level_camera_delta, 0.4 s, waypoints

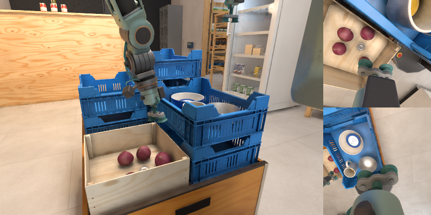R 273 -79 787, 0 100 0, 92 0 39, 40. L -16 228 525, 24 97 -5, 67 -21 -72, 40. Camera 816, 0 33 94, 100 1 0

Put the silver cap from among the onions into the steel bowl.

R500500500 L464650479509531528500
